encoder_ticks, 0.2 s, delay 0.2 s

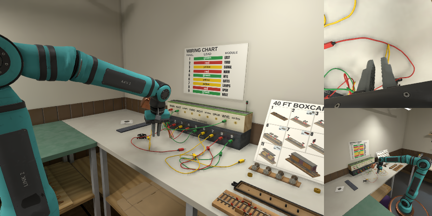R joints 32 -11 118 15 66 -66, 510 -222 98, 23 13 -97, -49 87 0, 14. Camera -335 -447 417, 95 22 -21, 22 -97 0
2414,1922,3392,2214,2801,1292,14

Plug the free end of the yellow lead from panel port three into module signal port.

2331,1869,3419,2248,2754,1430,14
